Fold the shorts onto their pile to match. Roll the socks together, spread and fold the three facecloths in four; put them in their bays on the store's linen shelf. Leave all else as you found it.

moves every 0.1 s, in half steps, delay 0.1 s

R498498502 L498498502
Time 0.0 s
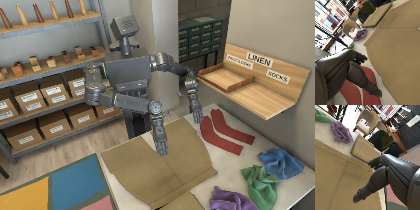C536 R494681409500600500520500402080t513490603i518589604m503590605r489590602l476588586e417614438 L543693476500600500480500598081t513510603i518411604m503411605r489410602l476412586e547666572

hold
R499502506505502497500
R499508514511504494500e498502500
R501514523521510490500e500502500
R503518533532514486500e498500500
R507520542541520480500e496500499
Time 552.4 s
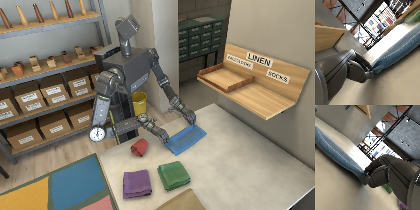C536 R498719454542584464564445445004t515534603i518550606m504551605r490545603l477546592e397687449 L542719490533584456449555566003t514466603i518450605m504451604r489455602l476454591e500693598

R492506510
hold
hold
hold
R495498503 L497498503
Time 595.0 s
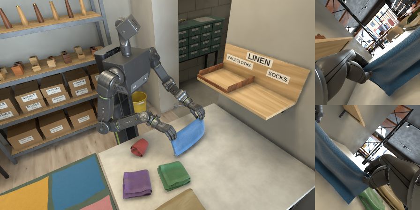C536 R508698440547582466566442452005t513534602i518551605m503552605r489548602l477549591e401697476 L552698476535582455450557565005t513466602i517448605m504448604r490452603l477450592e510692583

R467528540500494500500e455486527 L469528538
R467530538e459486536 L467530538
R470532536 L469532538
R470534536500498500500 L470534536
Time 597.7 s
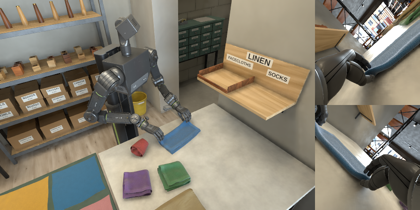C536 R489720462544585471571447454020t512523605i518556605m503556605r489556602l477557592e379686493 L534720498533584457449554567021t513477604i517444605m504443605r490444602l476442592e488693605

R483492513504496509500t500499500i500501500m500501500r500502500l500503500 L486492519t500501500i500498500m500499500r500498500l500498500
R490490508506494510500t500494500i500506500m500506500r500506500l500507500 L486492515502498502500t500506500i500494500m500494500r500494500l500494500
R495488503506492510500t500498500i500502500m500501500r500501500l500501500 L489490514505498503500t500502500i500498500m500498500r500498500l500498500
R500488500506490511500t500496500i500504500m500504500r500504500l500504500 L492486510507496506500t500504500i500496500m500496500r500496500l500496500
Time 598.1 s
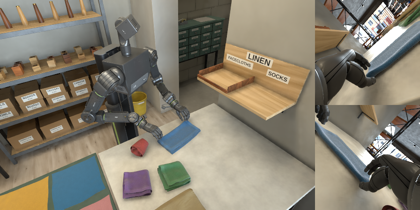C536 R486718464541588475575452454030t512518605i518561605m503561605r489562602l477563592e376684490 L531718501533584457449554567032t512483604i517438605m504439605r490438602l477437592e486691609

R504486499508490512500t500498500i500501500m500502500r500502500l500501499 L492482508509496506500i500498500
R507482497507488514500t500497500i500502500m500503500r500503500l500503499 L494478507510496508500t500503500m500498500l500497500
R511480498507488514500i500502500 L494476507510496508500i500499500m500498500r500498500
R513478499507488514500 L495472505510496508500e528498496
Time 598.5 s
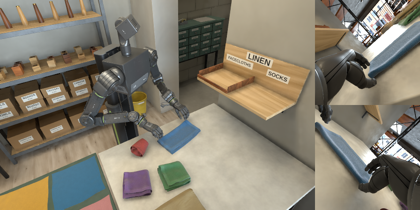C536 R487716464535592481581460457038t512514605i518564605m503565605r489565602l477567591e377685478 L530715503530587462445548568039t512487604i517435605m504435605r490434602l477432592e488691610

R515476499508488512500 L495472505510496508500i500499500e526498493
R513478499506490511500 L497474503509496506500e524500493
R511482498504492509500 L498478502507496506500e516500491
Le510500494
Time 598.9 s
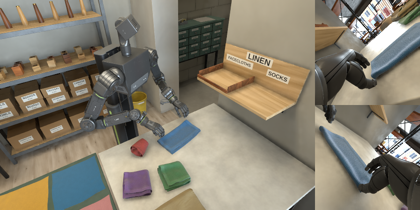C536 R489713464530594486586467461040t512513605i518566605m503566605r489566602l477568591e381687470 L529711504527591468442542569041t512487604i517434605m504434605r490433602l477432592e492691609

L498492500
hold
R500498500
hold
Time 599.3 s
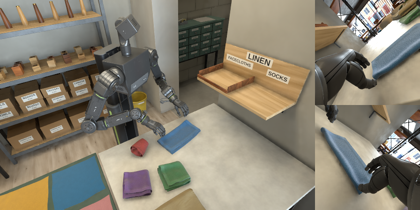C536 R489712464529595487587469462040t512513605i518566605m503566605r489566602l477568591e382687468 L529710504527591469441541569041t512488604i517434605m504434605r490433602l477432592e492690608

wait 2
R514496493502492502500 L504498511502498502500t500501500i500499500m500499500r500499500l500499500
R528494484503486507500 L507498522505496505500t500502500i500498500m500498500r500498500l500498500
R548490476504478511500 L513498534508494508500
R559490472505472515500 L515500542510492508500t500503500i500498500m500498500r500498500l500498500
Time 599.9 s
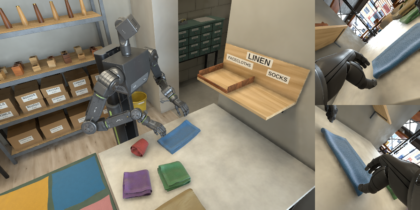C536 R492711462527596489589471466040t512513605i518566605m503566605r489566602l477568591e387688462 L530710506525592471439539569044t512489604i517433605m504432605r490432602l477430592e493689610

R565488475504468517500 L518498547510492508500i500498500m500498500r500498500
R565488482506466520500 L519498551510492510500t500502500i500498500m500498500r500498500l500498500
R565490494504466519500 L521498552510490510500t500502500i500498500m500498500r500498500
R563492502504464517500 L521500552510490510500i500498500m500498500r500498500l500498500
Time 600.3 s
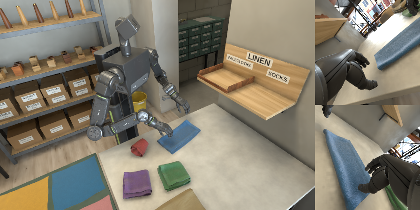C536 R501710459520598495595479479040t512513605i518566605m503566605r489566602l477568591e397688451 L532710513522594476435533569048t512491604i517431605m503430605r490430602l477428592e495687613

R561494513503464515500 L521500554508490508500
R556494523501464515500 L523500554509490506500t501502500i500498500
R556496535499464514500 L523502556507490506500i500499500m500499500r500499500
R554496545499462514500 L525506555507490506500i500499500m500498500r500498500l500499500
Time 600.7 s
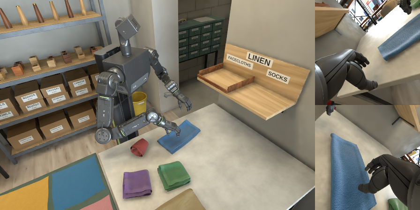C536 R511710460511599499599489498040t512513605i518566605m503566605r489566602l477568591e412687443 L536710521519597482430526566051t512492604i517429605m503429605r490428602l476426592e497682619

R554498553499462514500e593490479 L525506555505490507500t500501500i500499500
R551498556499462512500e593480475 L525508555507490506500t500501500l500498499
R551498556499462512500e596470472 L521508552507490506500t500501500i500499500
R554498555499464512500e597464476 L520508549507490506500t500502500i500499500m500499500r500499500
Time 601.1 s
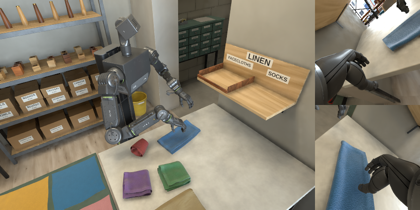C536 R520710469502600500598498521040t512513605i518566605m503566605r489566602l477568591e431685438 L540712531515598487425520563054t513494604i517427605m503427605r489426602l477426592e499676626

R557498556497464512500e601458479 L519508545505490505500i500499500
R561502556498464510500e603454486 L517506543503492505500i500498500m500499500r500499500l500497499
R565508559496464509500e604462502 L514508540503492503500m500499500r500499500
R567514560496464507500e599472524 L512506537502492502500t500501500m500499500r500499500l500496499
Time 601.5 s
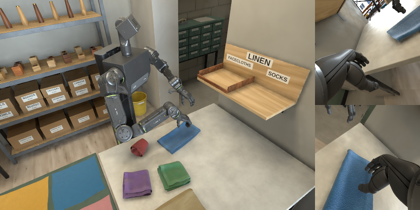C536 R529710478495600498591505541040t512513605i518566605m503566605r489566602l477568591e447678436 L544713539513599490421517560057t513495604i518426605m503426605r489426602l477426592e499671631

R565518559496464507500 L513508536502492502500m500499500r500499500
R558524554497464505500 L513508536502494502500t500501500i500499500m500499500r500499500
R544532540497468505500 L512510537502492502500t500501500
R531538527497474503500 L514510540502492500500
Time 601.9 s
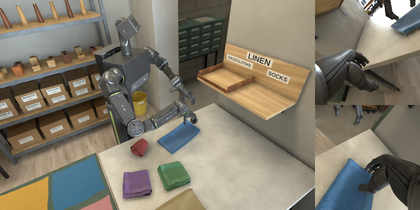C536 R539713486492600495582510556040t512513605i518566605m503566605r489566602l477568591e458676441 L546714544512599491419515557059t513496604i518425605m503425605r489425602l477423591e499668633

R515542516 L512508537502492500500
R507538508 L510506531502492500500e499480514
R499528504 L506504520
hold
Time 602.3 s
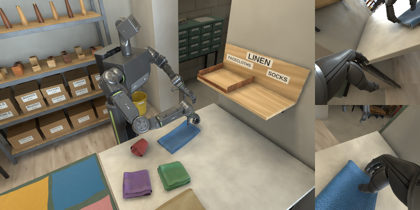C536 R543720490490599493575512565040t512513605i518566605m503566605r489566602l477568591e463676446 L548716550511599492416514553059t513497604i518424605m503425605r489424602l477423591e498663637

R498506500
hold
hold
hold
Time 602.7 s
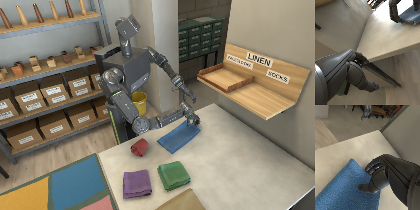C536 R543721490491599493575512565040t512513605i518566605m503566605r489566602l477568591e463676446 L549716551511599493416514552060t513497604i518424605m503425605r489424602l477423591e498663637

hold
R497498497500498500500 L496498499
L497498497
hold
L497498497
hold
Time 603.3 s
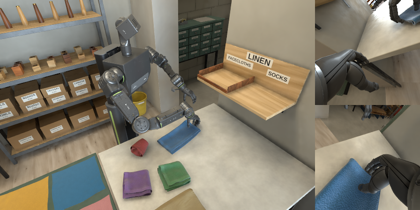C536 R543721490491599492575512565040t512513605i518566605m503566605r489566602l477568591e463676446 L548716551512599493416514552060t513497604i518424605m503425605r489424602l477423591e498663637

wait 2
R496502499
R496504499
R496506499
R498506500
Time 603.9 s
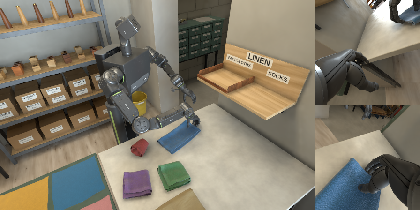C536 R543722490491599492575512565040t512513605i518566605m503566605r489566602l477568591e463676446 L548716551511599493416514552060t513497604i518424605m503425605r489424602l477423591e498663636

R498506500
R498506500
R496506499
R497506497
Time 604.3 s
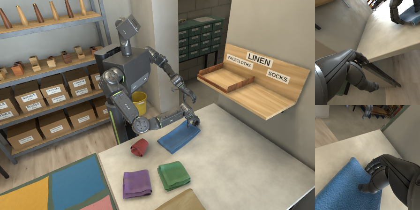C536 R543723490491599492575512565040t512513605i518566605m503566605r489566602l477568591e463677446 L548716551511599493416514552060t513497604i518424605m503425605r489424602l477423591e498663636

R497506497
hold
Rt501500500
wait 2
R497506497t500503500i500499500r500495500l500495500
R495506497500502500500t501508499i500496500m500498500r500494500l500494500 L498498500
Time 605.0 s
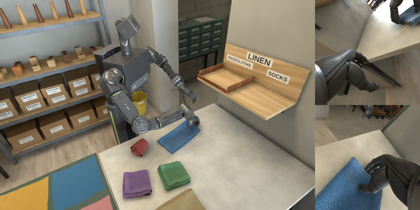C536 R543723490491599493575511566040t512513605i518566605m503565605r489566602l477568591e463677446 L548716551512599493416514552060t513497604i518424605m503425605r489424602l477423591e498663636

R495504497t501512498i500494499m500497499
R493504494500502498500r500497500
R493502494t501508499i500494500m500497500r500498500l500498500
R493502494501500496500t500506499i500496500m500497500r500497500l500497500
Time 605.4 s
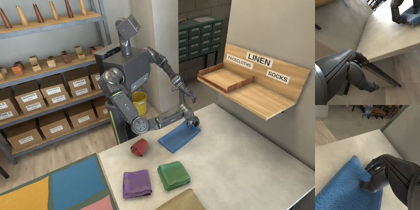C536 R542723489492599493575511565026t513522603i518560605m503562604r489560602l477562591e462677445 L548716551512599493416514552060t513497604i518424605m503425605r489424602l477423591e498663636

Rt500505499i500497500m500497500
R495502497t500506499i500496499m500497500r500497500l500497500
R495502497m500497500r500497500l500497500
R495504497
